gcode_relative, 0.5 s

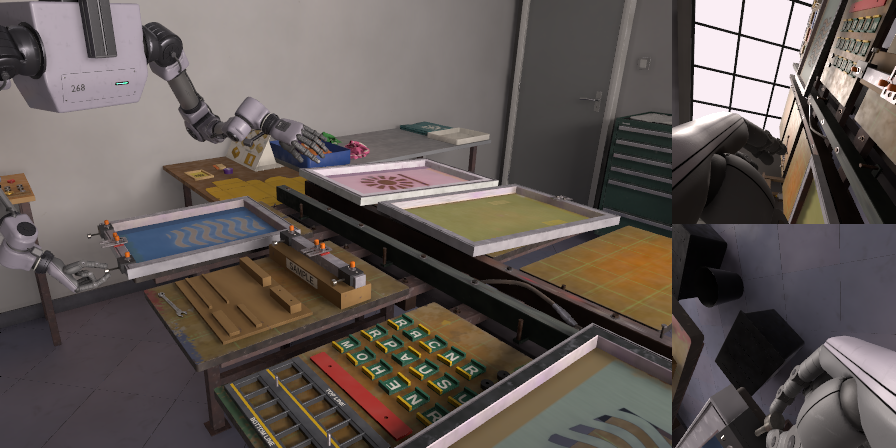R 86 -85 13, 37 93 1, 33 -12 -94, 3, tips 13 34 123, 22 59 125, 5 44 66, -11 40 59, -27 39 53. L 427 413 282, 42 53 -74, -90 36 -26, 96, tips 15 12 123, 26 -105 124, 5 -106 125, -16 -106 122, -40 -102 103. Base. Camera 1378 -776 668, -54 76 -36, 81 58 0

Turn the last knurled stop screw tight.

T1 G91 G1 X-1.8 Y0.9 Z2.9 A27.7 B49.2 C12.9 S0.0
T1 M100 (thumb) 0.3 1.1 -0.5
T1 M100 (middle) 0.0 1.0 -2.4
T1 M100 (ring) 0.0 1.0 -1.4
T1 M100 (little) -0.3 1.0 -1.2
